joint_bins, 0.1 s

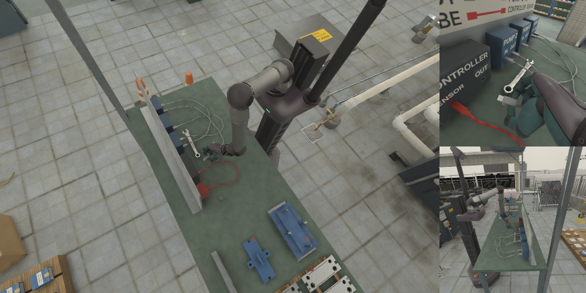R joints -18 71 11 106 75 -56 31, 502 76 53, 46 6 -89, 19 -98 3, 4, tips 18 33 106, 19 59 108, 7 45 63, -10 43 55, -22 42 51. Torso joints 891. Base. Camera 732 508 1227, -25 -35 -90, -87 50 5

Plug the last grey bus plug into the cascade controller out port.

131 131 128 119 135 128 121 0 128 128 128 128 128 128 128 128 128 128 128 128 128 128 128 128 128 128 128
